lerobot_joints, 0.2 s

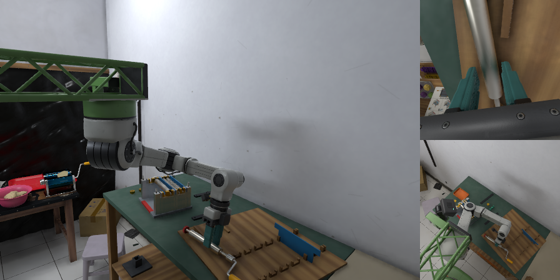R joints -32 71 99 117 -82 -92 6, 590 -175 35, -23 0 -97, 97 -3 -23, 35. Torso joints 354. Base. Camera -3 -701 569, 72 67 -21, 69 -73 4
{"j1.pos": -32.2, "j2.pos": 71.2, "j3.pos": 99.2, "j4.pos": 116.5, "j5.pos": -82.4, "j6.pos": -91.6, "j7.pos": 5.7, "grip.pos": 38, "t1.pos": 353.7, "forward.pos": 0.0, "left.pos": 0.0, "turn_left.pos": 0.0}

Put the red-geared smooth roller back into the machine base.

{"j1.pos": -32.6, "j2.pos": 70.3, "j3.pos": 100.4, "j4.pos": 116.5, "j5.pos": -81.0, "j6.pos": -91.0, "j7.pos": 5.9, "grip.pos": 38, "t1.pos": 353.7, "forward.pos": 0.1, "left.pos": -0.1, "turn_left.pos": 0.0}
